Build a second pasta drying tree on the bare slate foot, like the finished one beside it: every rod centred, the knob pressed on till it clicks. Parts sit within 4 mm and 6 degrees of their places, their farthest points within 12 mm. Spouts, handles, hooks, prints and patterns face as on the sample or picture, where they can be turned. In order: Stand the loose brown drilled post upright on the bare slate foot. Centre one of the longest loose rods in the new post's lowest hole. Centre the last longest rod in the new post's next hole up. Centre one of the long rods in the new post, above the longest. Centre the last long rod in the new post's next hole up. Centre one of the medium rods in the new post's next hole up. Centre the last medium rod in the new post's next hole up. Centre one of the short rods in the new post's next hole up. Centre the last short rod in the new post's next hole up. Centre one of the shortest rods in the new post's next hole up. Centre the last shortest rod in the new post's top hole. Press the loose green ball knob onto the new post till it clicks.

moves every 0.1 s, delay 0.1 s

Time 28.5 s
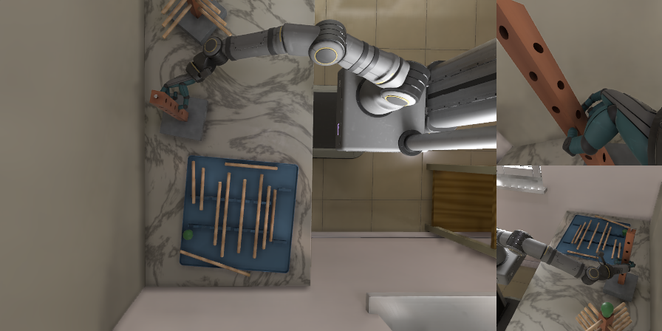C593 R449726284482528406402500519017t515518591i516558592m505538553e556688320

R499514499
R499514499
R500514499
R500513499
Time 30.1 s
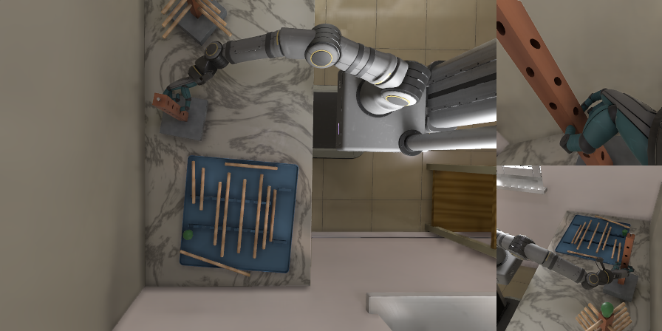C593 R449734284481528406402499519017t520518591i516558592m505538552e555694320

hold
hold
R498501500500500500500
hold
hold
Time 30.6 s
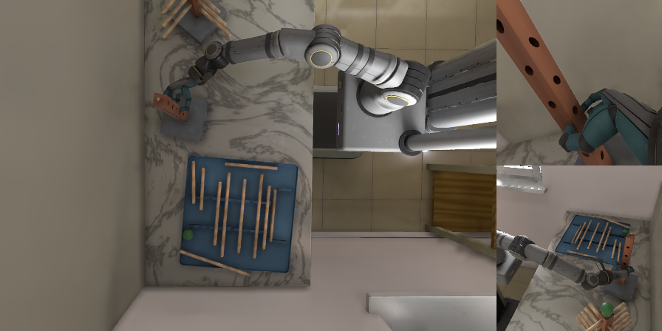C593 R449735284481528406402499519017t521519591i516558592m505538552e555695320

hold
hold
R499500500
hold
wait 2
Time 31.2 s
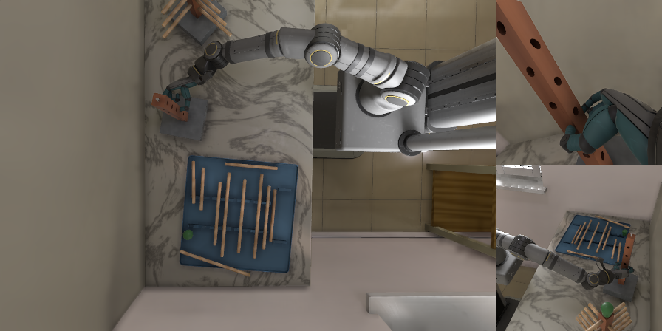C593 R448734284482528406402499519016t519519591i514557592m505538552e555694321

R500500500
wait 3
Rt499520491i504481489
Rt499508497i501492497
Rt500499500i501500500
Ri500501500
Rt500498500i500502500
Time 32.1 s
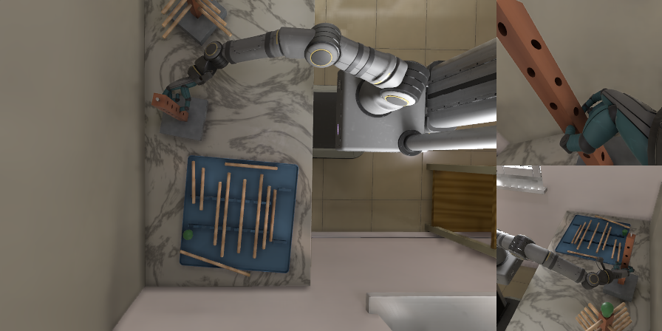C593 R448734284481528406402499519018t519517592i514559592m505538552e555694321

Rt499497500i499502500
Rt498495500i499506500m500500501
Rt497491500i499509500m500499505
Rt495495499i499507499
Rt496499499i500503499m500500505
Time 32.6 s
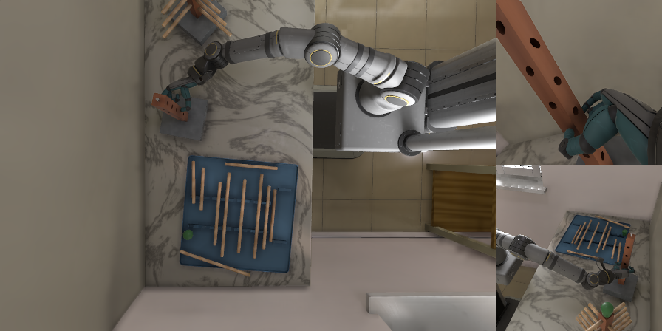C593 R448734284481528406402499519026t518512592i513565592m505537554e555694321

R500499502m500500505
R503494511500500499500m500500505
R507488522500500500500
R518483529t499500500
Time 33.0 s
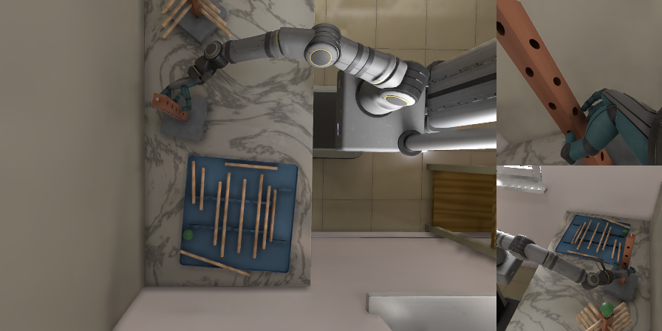C593 R448734285482528406402500519029t514511591i513568591m505537561e555693321

R529484529
R543488521
R553494510
R558498503
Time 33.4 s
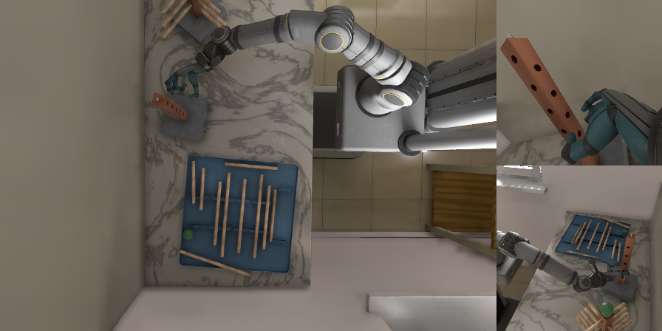C593 R457729294481528406402499520029t513511591i513568591m505537562e562683329

R558500500
R551500500
R543501500
R528501499
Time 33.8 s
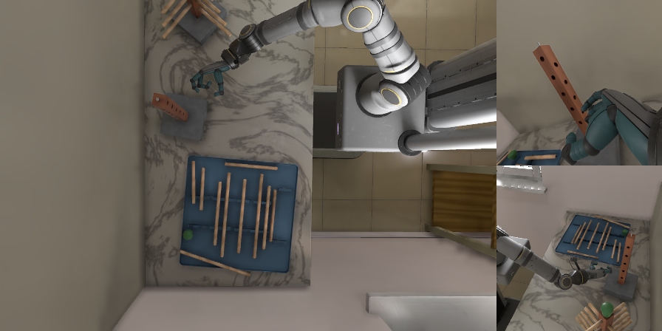C593 R476728295481528406402499520029t513511591i513568591m505537562e573671336

hold
hold
hold
hold
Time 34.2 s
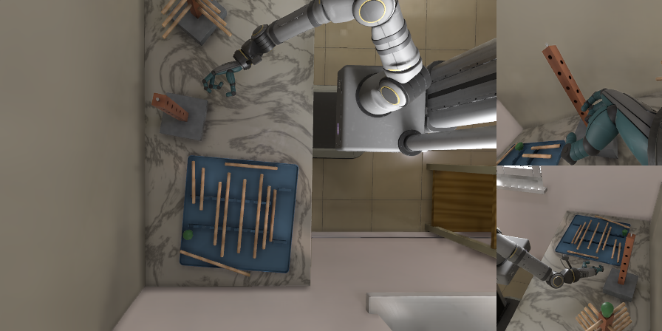C593 R483728295481528406402499519029t513511591i513568591m505537562e577667337

hold
hold
hold
R499500501
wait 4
B500506500
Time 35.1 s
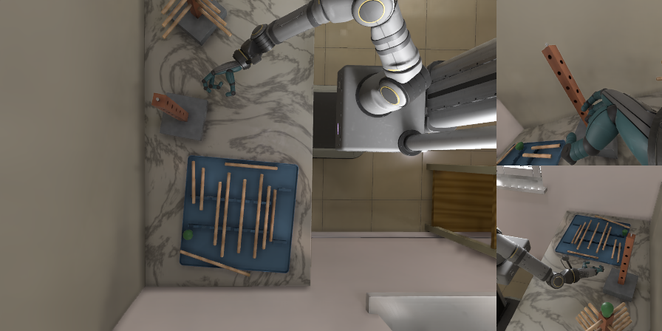C593 R483729295481528406402499519029t513511591i513568591m505537562e577668337

B500517501
B500531501
B500543502
B499552502
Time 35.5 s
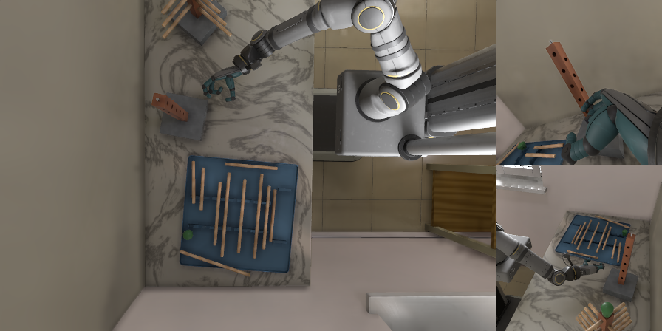C593 R483729288482528406402499519029t513511591i513568591m505537562e577668330

B499559502
B500563502
B500564503
B499562503
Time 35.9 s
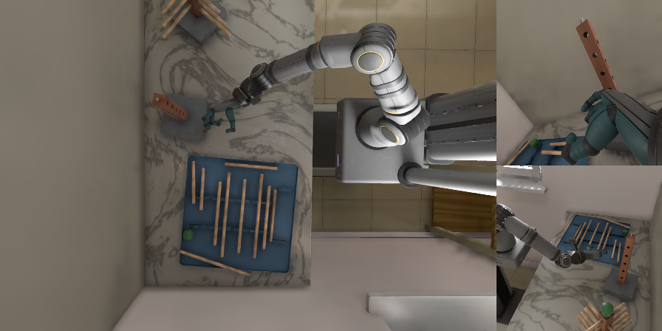C593 R483728266482528406402499518029t513511591i513568591m505537562e577668306

B499557502
B500548502
B500538502
B500526501
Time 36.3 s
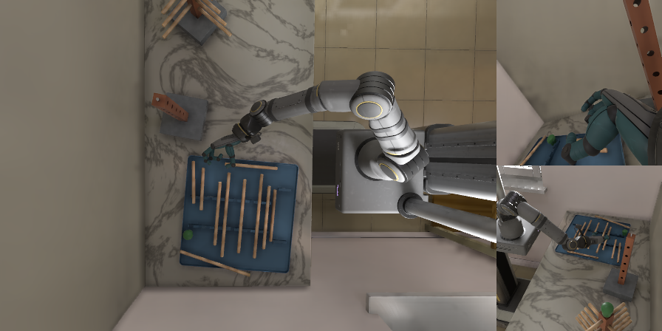C593 R483729237483528406402499518029t513511591i513568591m505537562e576668281

B500513500
hold
hold
hold
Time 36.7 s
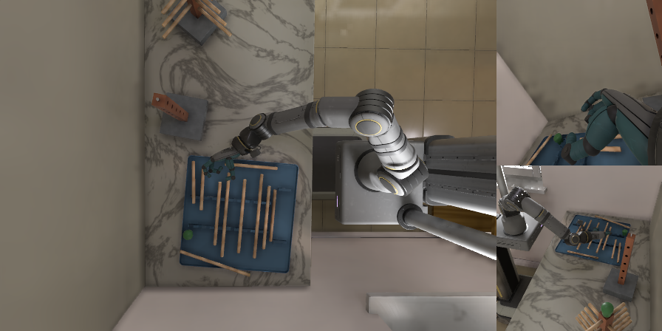C593 R483729230483528406402499518029t513511591i513568591m505537562e576668274

hold
hold
hold
R501485496505500501500t500501500i500499500
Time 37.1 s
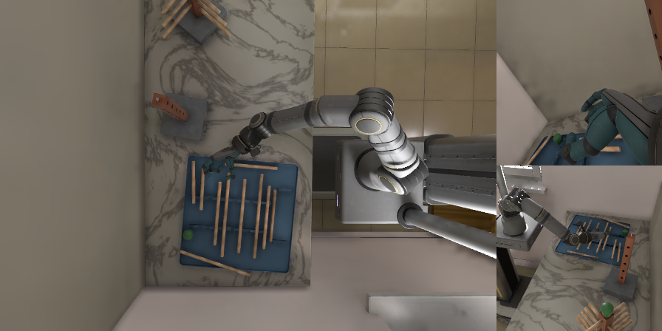C593 R483729230483528405402499517029t513511591i513568591m505537562e576668274

R502468490509501501500t501507500i501493500
R503451483514502502500t501513500i501488501
R504444477517502502500t501507500i500498500
R505441471519502502500t501508497i501493497m500500498
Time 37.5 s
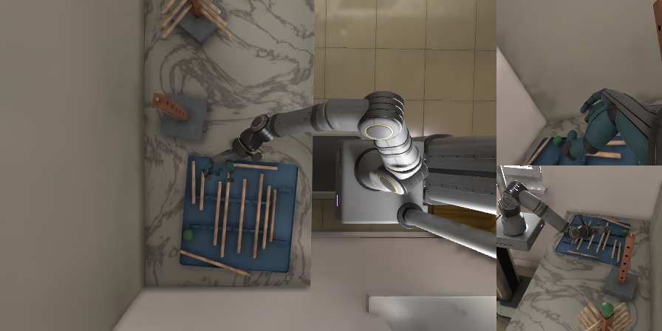C593 R483720227482536408402497518020t513517591i514561592m505537562e580660269

R506442466520502502500t500497500i500496500m500500501
R507447459520502503500t500500501m500500501
R508457452520502503500t500500501m500500501
R509479445520502502500t500503500
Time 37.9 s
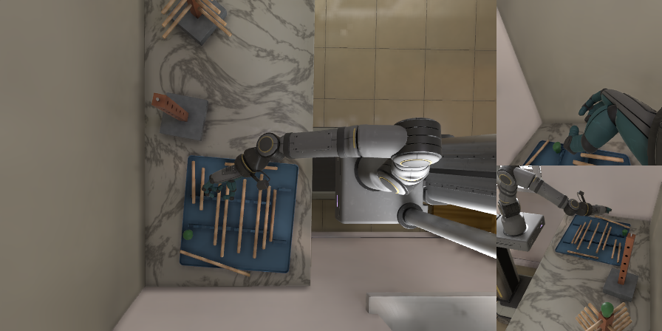C593 R485701216479556420402490519014t514520590i514556591m505537562e591646253

R509501442520502502500t500504498i501495498
R507524446520502502500t501511495i502488494m500500497
R506540454520502502500t500501500i500501500m499500500
R504550461520502502500m500500501
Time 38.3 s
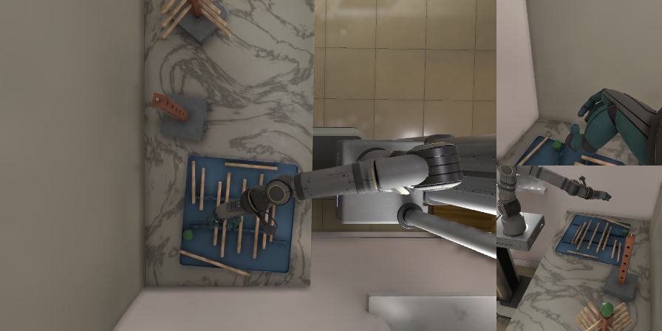C593 R488699198475573436403483518006t514525589i515551590m505537562e595642242

R504555467520502501500e463517506
R503558471520502501500e458522500
R502560474520503501500
R501561477520503501500
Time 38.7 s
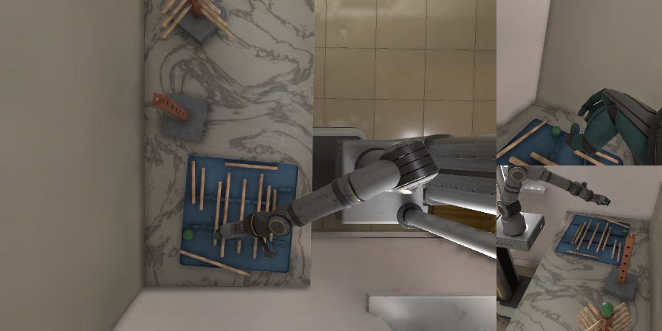C593 R489718185473586456404478515009t514524590i515555591m505537562e584647244

R501562479520502501500
R500562481520502501500
R500560483519502501500
R499554486517502501500
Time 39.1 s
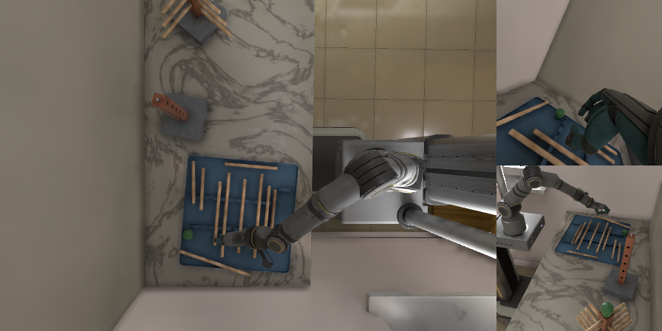C593 R489740178471593478404474512010t514524590i515555592m505537563e569658237

R499546490514502501500e477534475
R498536493511501500500e483529481
R498526496509501500500
R498518498506501500500
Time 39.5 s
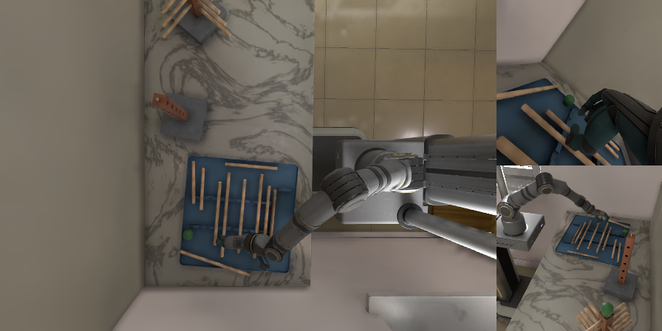C593 R489757175471596497405471509010t514524590i515555592m505537563e560670228

R498511499
R499507500502500500500
hold
hold
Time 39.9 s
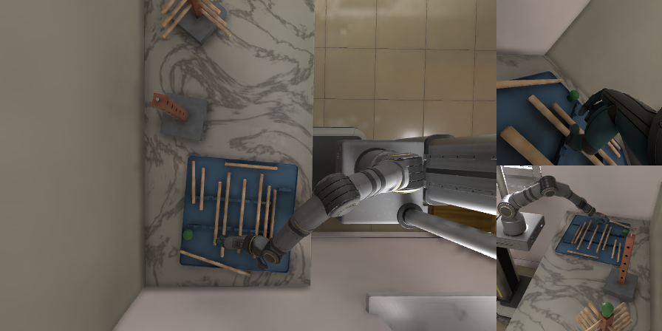C593 R488762174471596502405471508010t514524590i515555592m505537563e559674225

R500499501
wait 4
R500499501
hold
hold
R497507502
R493515502
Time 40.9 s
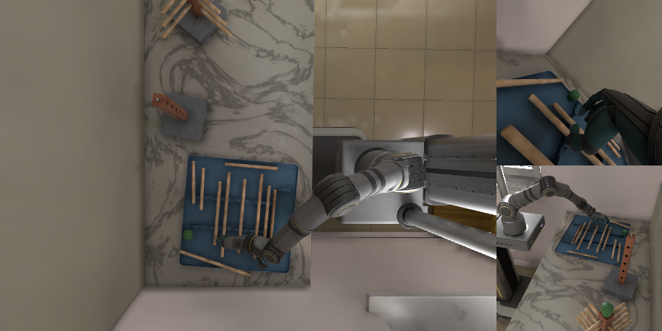C593 R488762174471596503405471508010t514524590i515555592m505537563e559674225

R491523502499501500500
R490525502
R492523502
R494519501
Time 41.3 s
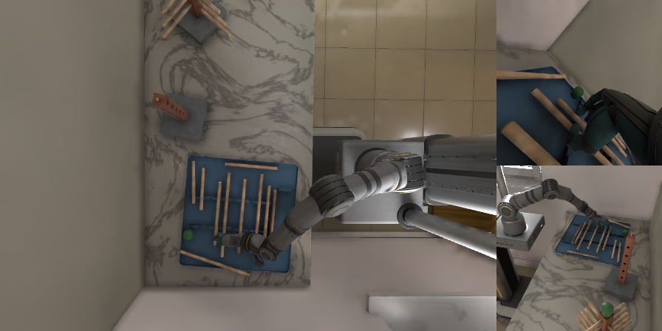C593 R485769174471596502405471508010t514524590i515555592m505537563e556680223

R496511501
hold
hold
hold
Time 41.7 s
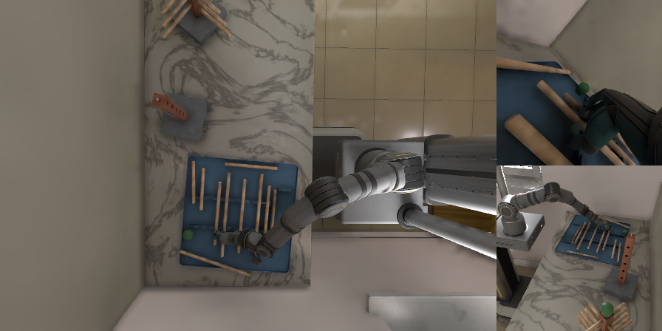C593 R484774174471596502405471509010t514524590i515555592m505537563e555684222

Rt500502500i500497500
Rt501505500i501495500
hold
Ri500495500
Rt500497500i500495500
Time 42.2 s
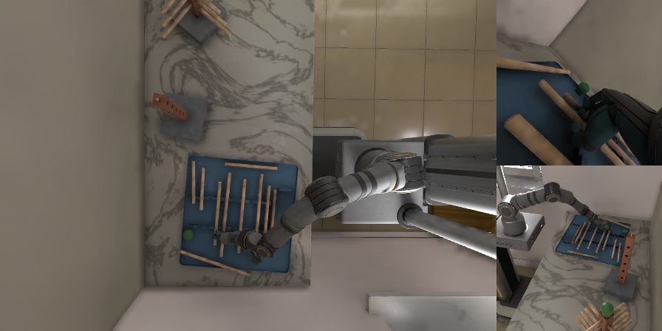C593 R484774174471596502405471509004t515528590i515551592m505537563e555684222

R500500501i501495500
Rt500501498i501497498
Rt501511495i502492495m500500498
Rt502518491i502488491m500500497
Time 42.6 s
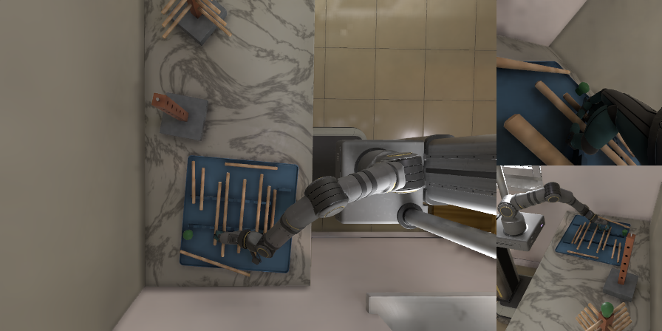C593 R484774175471596502405471509003t515526590i516547591m505537563e555684222

Rt502517491i502486490
Rt502517491i502484490m500500497
Rt502517491m500500497
R500497501
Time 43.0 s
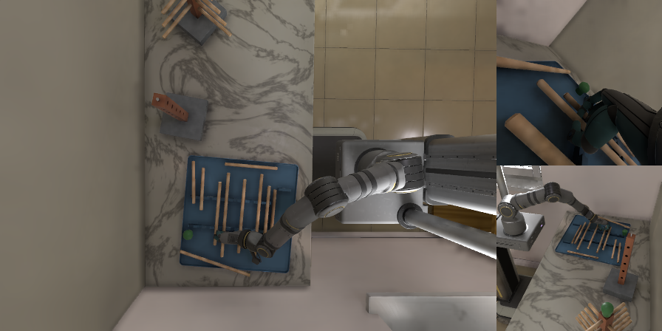C593 R484774175471596502405471509000t515529589i516547591m505537559e555684222

R500489501i503484489m500500497
R499478501500500501500
R493467504500500503500
R485461509501501505500t503517490m500500498
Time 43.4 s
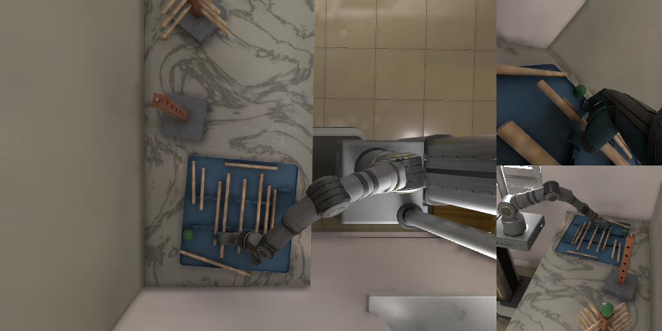C593 R484770175470595502405470509000t514529590i516547591m505537556e556682223

R472464517501502508500e502490510
R460472524501502509500
R451481529501502511500m500501498
R447488532501502511500
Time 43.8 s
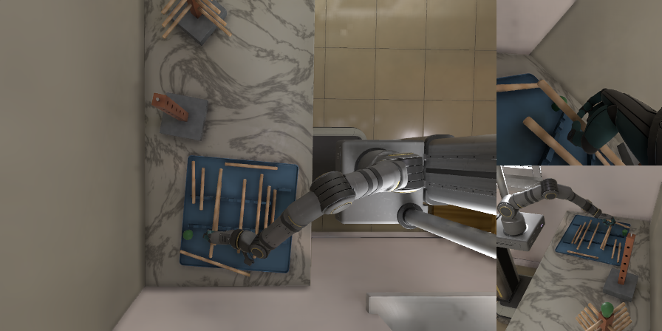C593 R473758180462592504408462510000t515529590i516547591m505537554e557677226

R447492533501502511500
R447495534502502511500
R449497535502502511500
R450499537502503511500
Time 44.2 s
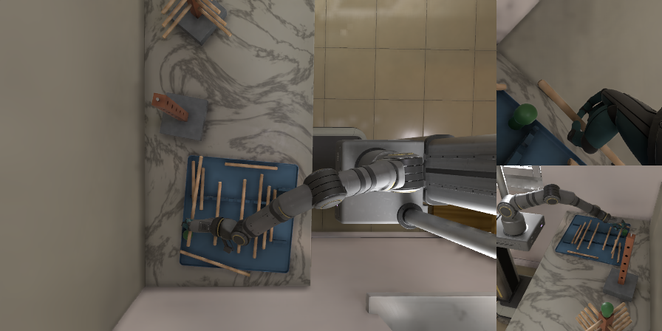C593 R454756192450587507414450512001t515529590i516547591m505538552e554684227

R454500540501503511500
R458501542501502511500
R468501541501501510500
R479501538502501508500
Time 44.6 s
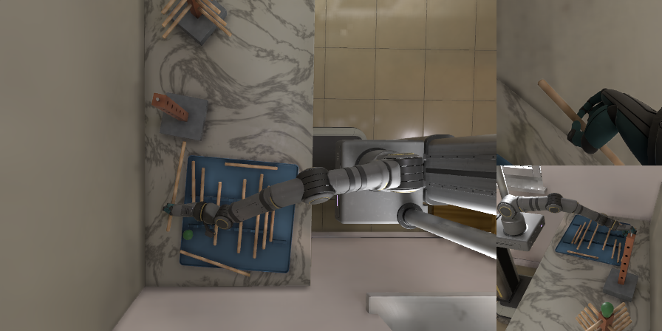C593 R438755206440580510421439513001t515529590i516547591m505538552e551696228

R490500532501501506500
R496500525
R500500519500501502500
R501499513
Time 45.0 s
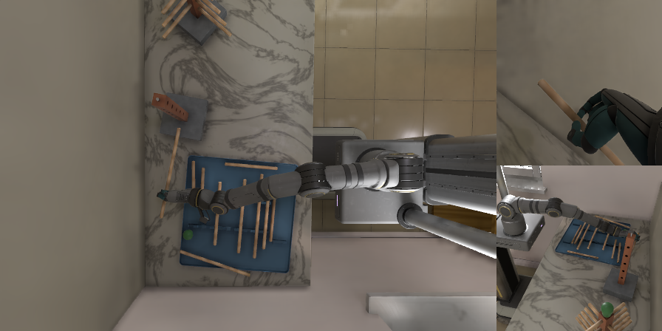C593 R434756216435575511426434513001t515529590i516547591m505538552e550701231

R502499508
hold
hold
hold
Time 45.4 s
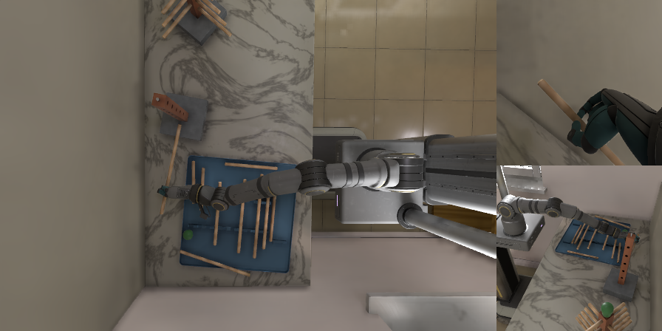C593 R435756219435575512426434513001t515529590i516547591m505538552e550699233

hold
R499500505
R498501509501499500500
R498501511
R499500508
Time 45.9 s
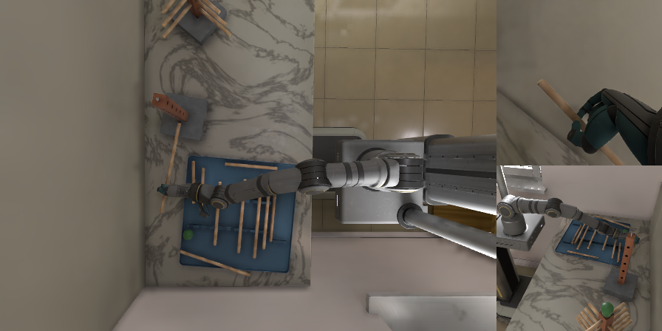C593 R434756221435575512426434513001t515529590i516547591m505538552e550700234

R500499506500500500500
R501499505
R501499505
R502499506
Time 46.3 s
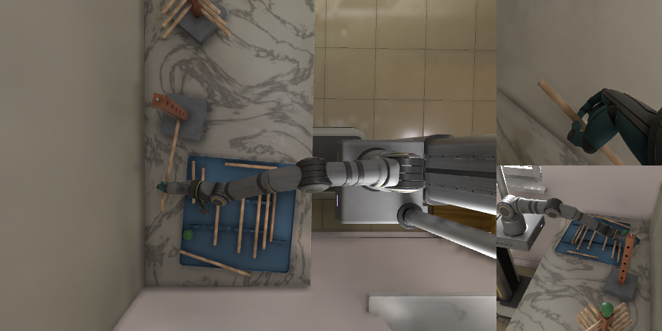C593 R434756223435575512426434512001t515529590i516547591m505538552e550699235

R502499506
R501499505
R501499503
hold
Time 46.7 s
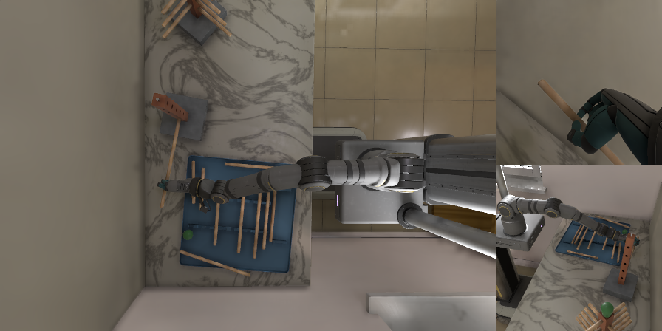C593 R435756224435575512426434512001t515529590i516547591m505538552e550698236

hold
hold
R503500514
R506500529e502491522
R509499546e503486529
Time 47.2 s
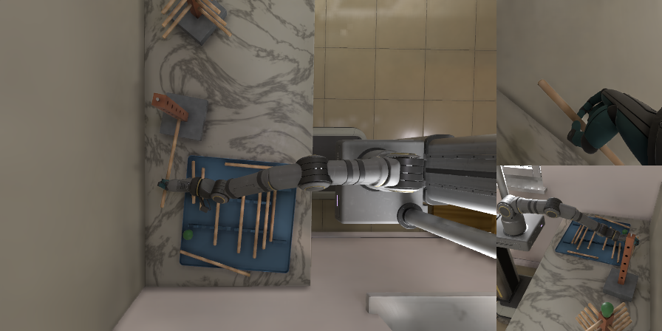C593 R435756225435575512426434512001t515529590i516547591m505538552e550698237

R511499554e505486535
R512499559
R512500560
R511500556
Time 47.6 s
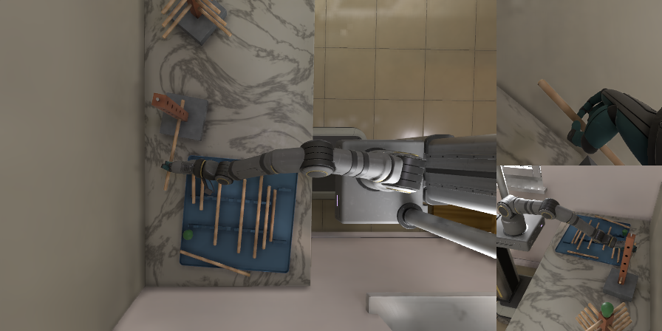C593 R438756242435575512426434512001t515529590i516547591m505538552e552693248

R510500550
R508500540
R506499531
R505500521
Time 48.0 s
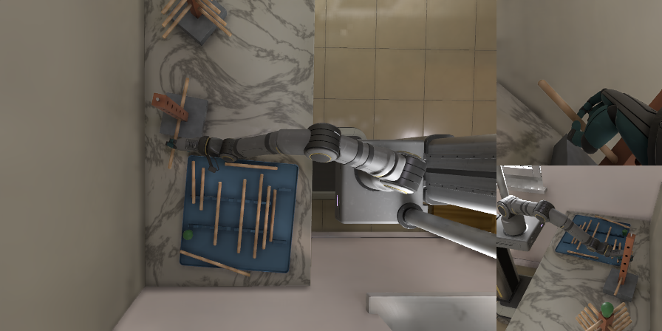C593 R442756260435575512426434512001t515529590i516547591m505538552e555691257

R503500514
R502500507
hold
hold
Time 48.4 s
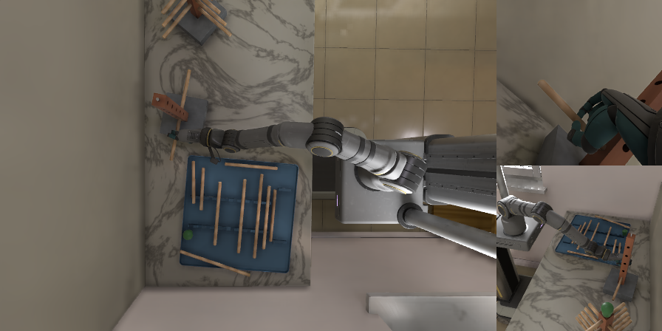C593 R443756266435575512426434512001t515529590i516547591m505538552e556691260

R500499501
hold
Rt502513494i503487491
Rt501505498i501495497
Rt500499500i500501500
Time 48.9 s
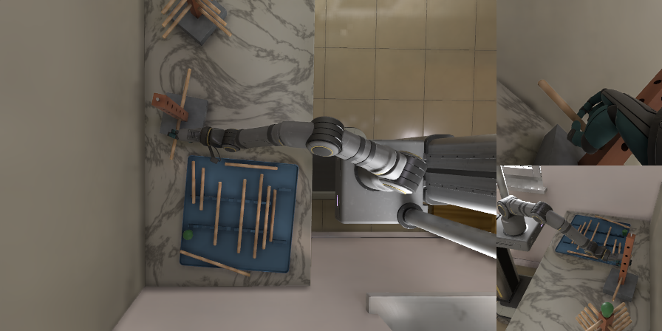C593 R443756266435575512426434512001t515529590i516547591m505538552e556691261

Rt500499500i500501500
Rt500498500i500501500
Rt500498499i500502499
Rt499495499i499507499m500500502
Rt499495500m500499505
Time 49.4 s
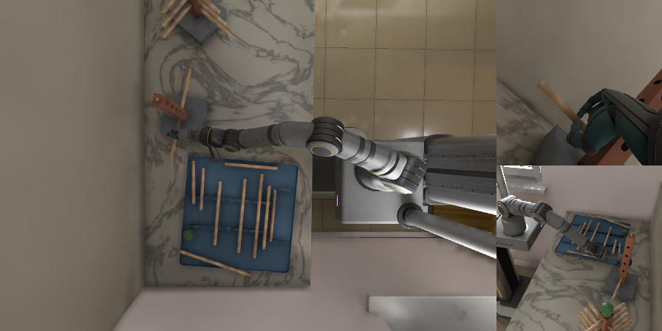C593 R443756266435575512426434512005t515526590i515549592m505538552e556691261

Rt499498501m500498506
Rt500500501m500499506
R502498499499500500500m500500505
R510490493499500499500
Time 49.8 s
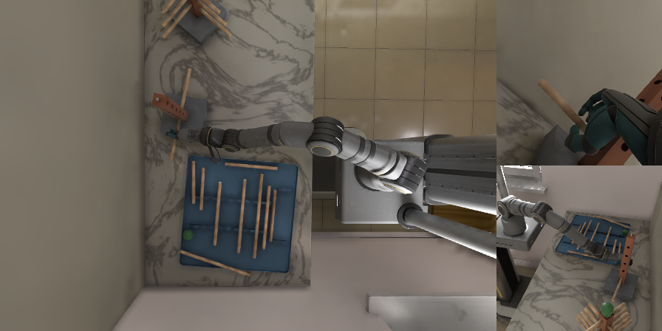C593 R443756266435575512426434512011t514522590i514556591m505536558e556691261

R519479485499499498500
R526469474496498493500m500500501
R529465464493497488500
R532468455491497484500
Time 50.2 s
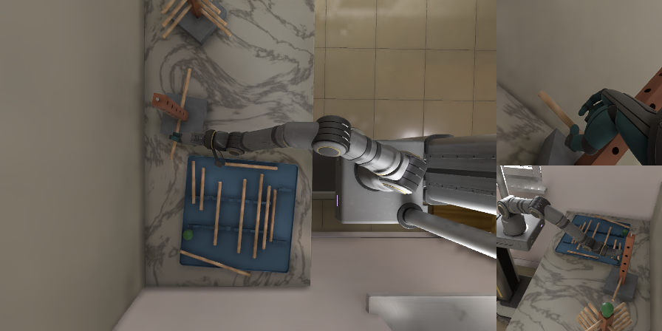C593 R448750262437577510424436513011t514523590i514556591m505536562e559681260

R535475450490497483500
R540485450490496482500
R545494453490496482500
R550502457490496482500
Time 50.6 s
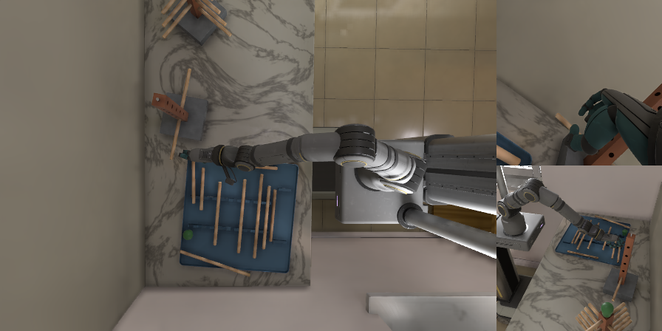C593 R461742245452588499413453516011t514523590i514556591m505536562e567664253

R553508461490496482500
R555513465490496482500
R556516469490496481500
R556519472491496481500
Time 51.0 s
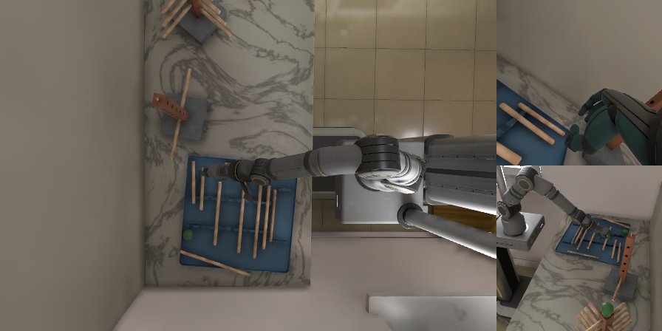C593 R479744231471595486405474516011t514523590i514556591m505536562e575654247

R556523474491496481500
R556527477491497481500
R554529480492497482500
R547529484493497483500
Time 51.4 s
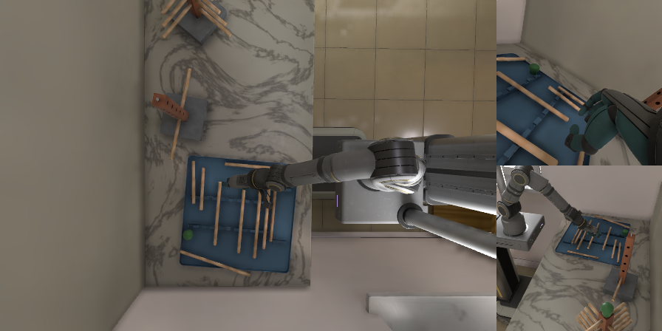C593 R499751221493597475401496514011t514523590i514556591m505536562e580650246

R538528487494497486500
R527525492495497489500
R519522495496498491500
R511516498497499494500
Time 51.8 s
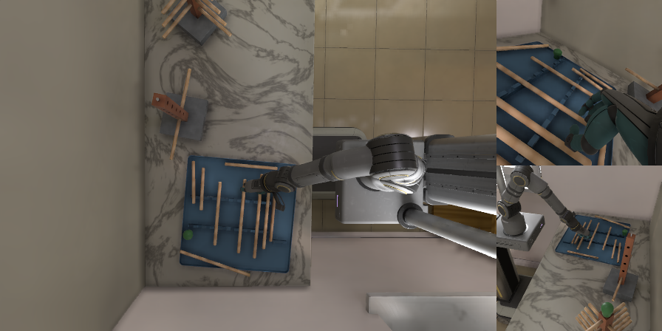C593 R514761215511594468402515510011t514523590i514556591m505536562e579651248

R506512499498499496500
hold
hold
hold
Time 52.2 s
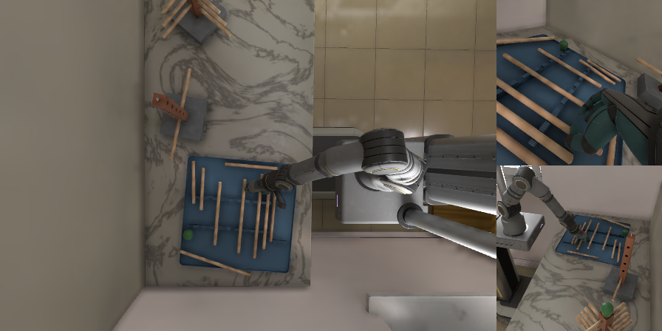C593 R517766215516592465402520508011t514523590i514556591m505536562e576654251

hold
R502510499500500499500
R505519497
R506524497
R505522498
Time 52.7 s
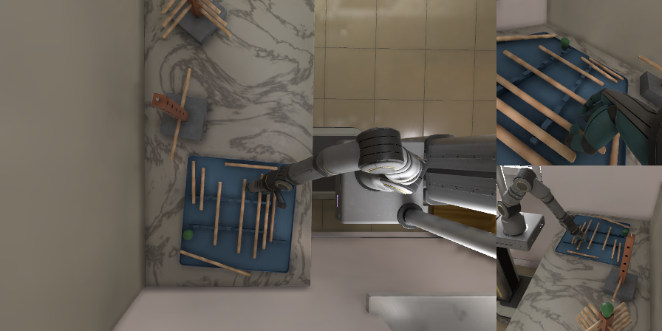C593 R518768214517592465403521508011t514523590i514556591m505536562e574656251

R503514500
hold
hold
Rt500501500
